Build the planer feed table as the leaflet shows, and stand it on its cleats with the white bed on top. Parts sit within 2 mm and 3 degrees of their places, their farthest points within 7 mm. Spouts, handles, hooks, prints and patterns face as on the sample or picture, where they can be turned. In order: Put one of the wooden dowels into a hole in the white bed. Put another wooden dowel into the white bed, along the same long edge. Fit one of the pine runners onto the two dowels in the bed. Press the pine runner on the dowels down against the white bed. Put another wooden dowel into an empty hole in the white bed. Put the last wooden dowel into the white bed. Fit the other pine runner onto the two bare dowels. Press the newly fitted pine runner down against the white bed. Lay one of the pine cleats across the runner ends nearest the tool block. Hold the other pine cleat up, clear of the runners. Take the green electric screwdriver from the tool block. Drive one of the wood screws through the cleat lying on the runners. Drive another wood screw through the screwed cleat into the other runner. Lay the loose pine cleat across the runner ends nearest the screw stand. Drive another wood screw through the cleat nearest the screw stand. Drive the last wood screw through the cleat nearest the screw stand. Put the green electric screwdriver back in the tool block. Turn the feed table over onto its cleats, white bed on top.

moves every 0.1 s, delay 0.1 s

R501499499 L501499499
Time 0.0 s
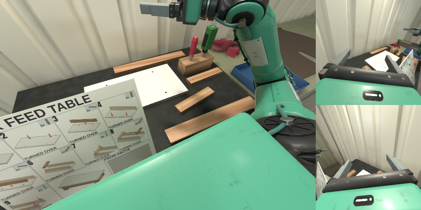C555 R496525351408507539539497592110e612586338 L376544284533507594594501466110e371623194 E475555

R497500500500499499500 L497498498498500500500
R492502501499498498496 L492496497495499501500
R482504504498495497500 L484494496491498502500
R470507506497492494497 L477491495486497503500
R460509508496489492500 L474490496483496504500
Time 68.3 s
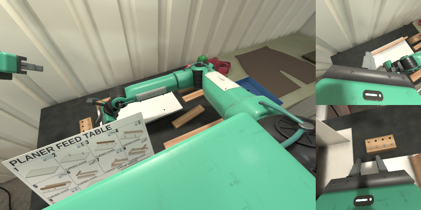C555 R423641314439574471458501591046e547592354 L398570338511573567599501483000e347528219 E475555

R463497486
R470497488
R481498492
R490498496
hold
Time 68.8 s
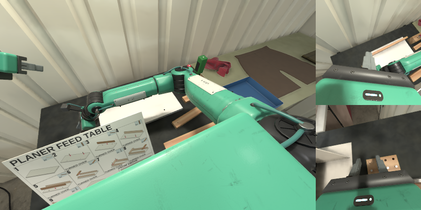C555 R405640307439574471458501591046e528594349 L398570338511573567599501483000e348528220 E475555

R500499499
hold
hold
hold
hold
hold
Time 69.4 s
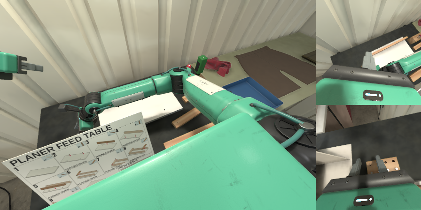C555 R403640307439574472458501591046e526594349 L398570338511573567599501483000e347528220 E475555

hold
R502499500
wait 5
R502505499500500500479
R503512499500500500473
R503517499
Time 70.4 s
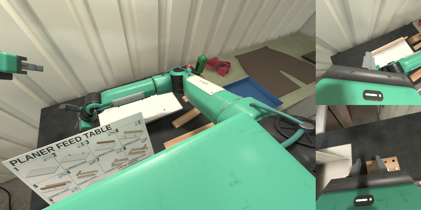C555 R403641307439574472458501591039e527594349 L398570338511573567599501483000e347528220 E475555

R503519500501500501500
R502516500
R502511500
R501504499
hold
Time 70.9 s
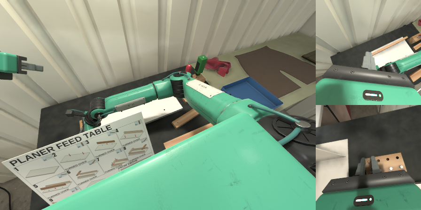C555 R404650307438574472458500591019e528599347 L398570338511573567599501483000e347528219 E475555

hold
R501499500500500500481
hold
hold
R502499499
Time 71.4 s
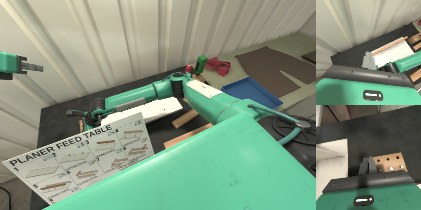C555 R404651307438574472458500591006e527599347 L398570338511573567599501483000e347528219 E475555

hold
hold
hold
R501493499
R501486499
R504476501e501486507
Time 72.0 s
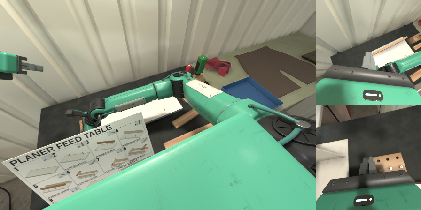C555 R404649307438574472458500591006e528599347 L398570338511573567599501483000e347528219 E475555

R508471503e505484509
R518477507e516488510
R529488511e528492511
R541496515
R548500519
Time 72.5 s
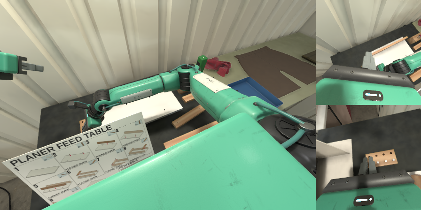C555 R413639311438574472459500591006e535592352 L398570338511573567599501483000e347528220 E475555

R551501520
R550501519
R550502519
R551502519e551491499
R551501520499500500500e551489497
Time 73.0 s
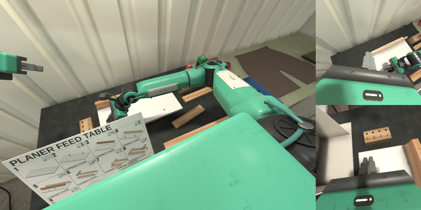C555 R440640322438573472459500591006e562590355 L398570338511573567599501483000e347528219 E475555

R550501520e550489494
R551502519
R551502519
R550501520
R550501520
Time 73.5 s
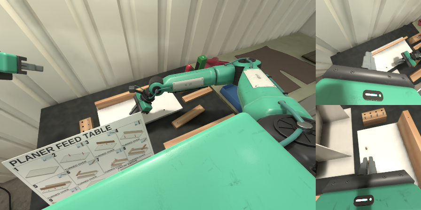C555 R467641333438573472459500591006e591585350 L398570338511573567599501483000e347528219 E475555

R550502519
R549502519
R550501519
R550501519e534485479
R549502519
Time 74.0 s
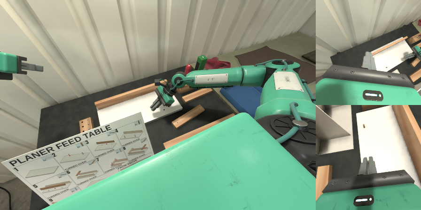C555 R494642345438573472459500591006e614579339 L397570338511573567599501483000e347528219 E475555

R549502520
R543501517
R535500513
R523500508
R512500504
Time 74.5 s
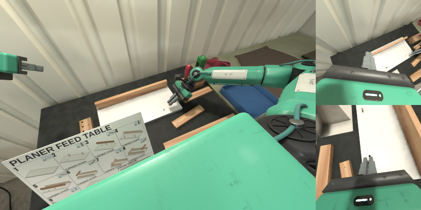C555 R517643354438573472459500591006e628572329 L397570338511573567599501483000e346528219 E475555

R504500501
hold
hold
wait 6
R499499498
hold
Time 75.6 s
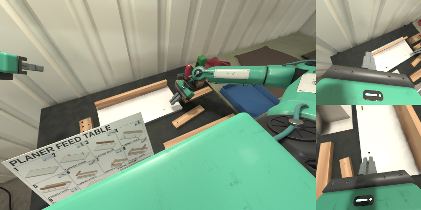C555 R518643355438573472458500591006e629571327 L397570338511573567599501483000e347528220 E475555

hold
hold
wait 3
R494500497
R487502494
R480503491500500501500
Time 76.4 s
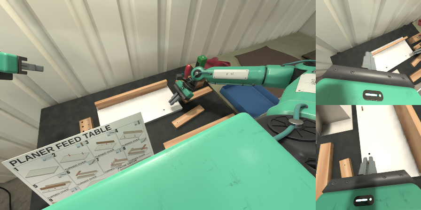C555 R516644354438573472458500591006e629572328 L397570338511573567599501483000e346528220 E475555

R477504490
R480506491
R487508494
R495508497e494503505
R499507499e497501503
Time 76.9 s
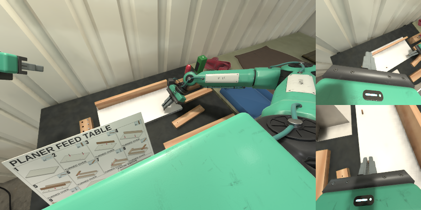C555 R507648350437573471458500591006e623576332 L397570338511573567599501483000e347528220 E475555

hold
R500501499
hold
hold
R500501499
R501504499
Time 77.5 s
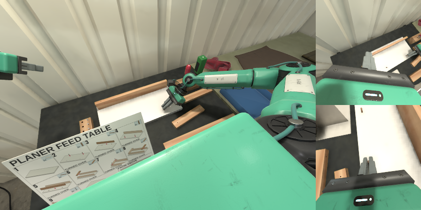C555 R507649351437573471459500591006e623577333 L397570338511573567599501483000e347528219 E475555

R501506498
R500505499
R500503499
R499502498500500501500
R499502498
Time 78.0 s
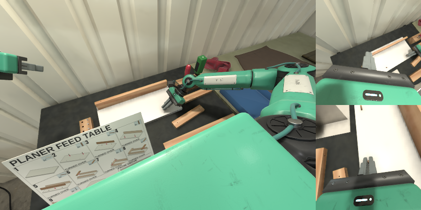C555 R507651351437573472458500591006e622577333 L397570338511573567599501483000e347528220 E475555

hold
hold
R499502498
R499503498
R499505498
